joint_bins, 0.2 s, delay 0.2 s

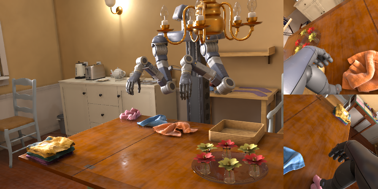R joints -53 22 61 127 -12 -100 -20, 420 -200 982, 0 0 -100, 100 1 0, 60, tips 15 9 125, 21 84 126, 4 84 125, -13 85 122, -28 87 109. L joints 52 40 -77 124 10 -109 60, 430 202 983, 0 0 -100, -91 -42 0, 59, tips 15 -10 125, 21 -84 126, 4 -84 125, -13 -85 121, -27 -87 109. Torso joints 628. Base. Camera 1934 1127 1362, -75 -63 -19, -63 77 -7

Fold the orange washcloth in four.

128 128 128 128 128 128 128 160 128 128 128 128 128 128 128 128 128 128 128 128 128 128 128 128 128 128 128 128 128 128 158 128 128 128 128 128 128 128 128 128 128 128 128 128 128 128 128 132 133 128
